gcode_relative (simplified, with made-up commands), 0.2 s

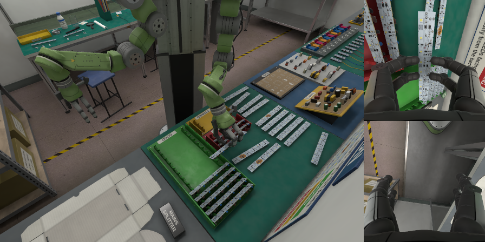R 277 -475 153, 0 0 -100, 67 74 0, 126, tips 18 -74 147, 18 74 147, -18 74 147, -18 -74 147. L 468 169 80, 45 33 -83, 68 47 56, 19, tips 18 18 130, 18 -17 130, -18 -17 130, -18 18 130. Base. Camera 914 -38 736, -67 1 -74, 7 100 -4

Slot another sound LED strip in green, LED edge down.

T2 G91 G1 X34.5 Y-34.4 Z-0.4 A2.7 B-4.0 C0.0 S3.9
